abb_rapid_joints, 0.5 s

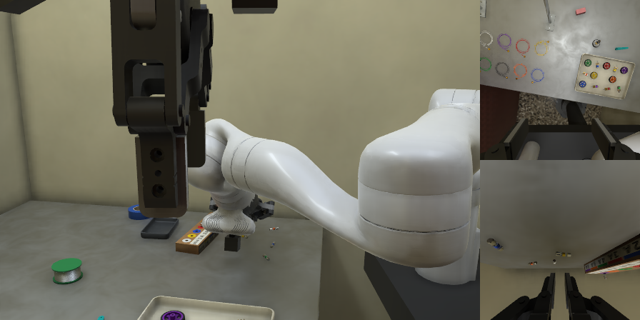R joints -122 -92 -93 110 -45 57 -66, 414 -454 43, -16 -79 -59, 98 -21 0, 14. L joints 25 16 4 84 -1 80 158, 454 165 307, 0 0 -100, 0 -100 0, 85. Camera 415 404 368, 1 -97 -23, -100 -1 0
T_ROB_R: MoveAbsJ [-121.6,-91.6,-93.1,110.0,-45.5,57.4,-65.8], vmax, fine, tool0;
T_ROB_R: g_MoveTo 14.0;
T_ROB_L: MoveAbsJ [25.2,16.1,3.5,83.7,-1.0,80.3,158.4], vmax, fine, tool0;
T_ROB_L: g_MoveTo 85.4;

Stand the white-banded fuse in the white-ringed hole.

T_ROB_R: MoveAbsJ [-119.6,-97.7,-93.9,108.6,-44.2,59.0,-71.0], vmax, fine, tool0;
